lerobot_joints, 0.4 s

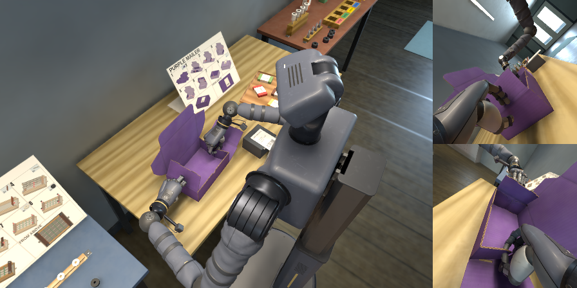R joints 10 34 -23 99 71 -71 -53, 425 -164 40, -7 10 -99, 29 95 8, 0, tips 15 35 107, 19 51 108, 7 45 62, -10 43 56, -22 42 50. L joints 4 28 -18 93 104 -63 -96, 432 89 85, 22 -62 -75, 1 77 -63, 26, tips 15 -25 124, 23 -64 124, 6 -70 125, -10 -40 66, -22 -39 60. Torso joints 788. Base. Camera -32 545 1161, 34 -53 -78, -85 -53 0
{"right_j1.pos": 9.9, "right_j2.pos": 34.4, "right_j3.pos": -23.1, "right_j4.pos": 98.9, "right_j5.pos": 71.2, "right_j6.pos": -70.9, "right_j7.pos": -52.6, "right_grip.pos": 0, "right_thumb_x.pos": 15.4, "right_thumb_y.pos": 35.4, "right_thumb_z.pos": 106.7, "right_index_x.pos": 19.2, "right_index_y.pos": 50.9, "right_index_z.pos": 108.3, "right_middle_x.pos": 6.8, "right_middle_y.pos": 45.1, "right_middle_z.pos": 62.5, "right_ring_x.pos": -10.0, "right_ring_y.pos": 43.4, "right_ring_z.pos": 56.2, "right_little_x.pos": -21.9, "right_little_y.pos": 41.9, "right_little_z.pos": 50.0, "left_j1.pos": 4.0, "left_j2.pos": 27.9, "left_j3.pos": -17.9, "left_j4.pos": 93.0, "left_j5.pos": 104.3, "left_j6.pos": -63.3, "left_j7.pos": -95.8, "left_grip.pos": 27, "left_thumb_x.pos": 14.9, "left_thumb_y.pos": -25.5, "left_thumb_z.pos": 124.2, "left_index_x.pos": 22.8, "left_index_y.pos": -63.6, "left_index_z.pos": 124.1, "left_middle_x.pos": 6.4, "left_middle_y.pos": -69.7, "left_middle_z.pos": 125.5, "left_ring_x.pos": -9.9, "left_ring_y.pos": -40.1, "left_ring_z.pos": 65.7, "left_little_x.pos": -21.7, "left_little_y.pos": -39.2, "left_little_z.pos": 59.6, "t1.pos": 787.6, "forward.pos": 0.0, "left.pos": 0.0, "turn_left.pos": 0.0}

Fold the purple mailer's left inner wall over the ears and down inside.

{"right_j1.pos": 10.2, "right_j2.pos": 33.9, "right_j3.pos": -23.5, "right_j4.pos": 97.5, "right_j5.pos": 71.2, "right_j6.pos": -70.9, "right_j7.pos": -52.8, "right_grip.pos": 0, "right_thumb_x.pos": 25.1, "right_thumb_y.pos": 55.6, "right_thumb_z.pos": 95.3, "right_index_x.pos": 23.5, "right_index_y.pos": 33.6, "right_index_z.pos": 92.1, "right_middle_x.pos": 6.8, "right_middle_y.pos": 45.1, "right_middle_z.pos": 62.4, "right_ring_x.pos": -10.2, "right_ring_y.pos": 43.0, "right_ring_z.pos": 56.1, "right_little_x.pos": -21.6, "right_little_y.pos": 42.1, "right_little_z.pos": 50.4, "left_j1.pos": 13.5, "left_j2.pos": 31.6, "left_j3.pos": -32.2, "left_j4.pos": 101.0, "left_j5.pos": 76.7, "left_j6.pos": -61.5, "left_j7.pos": -69.8, "left_grip.pos": 31, "left_thumb_x.pos": 15.4, "left_thumb_y.pos": -25.1, "left_thumb_z.pos": 124.5, "left_index_x.pos": 24.7, "left_index_y.pos": -71.8, "left_index_z.pos": 125.8, "left_middle_x.pos": 6.6, "left_middle_y.pos": -67.9, "left_middle_z.pos": 125.0, "left_ring_x.pos": -9.9, "left_ring_y.pos": -40.1, "left_ring_z.pos": 65.8, "left_little_x.pos": -21.5, "left_little_y.pos": -39.3, "left_little_z.pos": 59.7, "t1.pos": 786.3, "forward.pos": 0.0, "left.pos": 0.0, "turn_left.pos": 0.0}
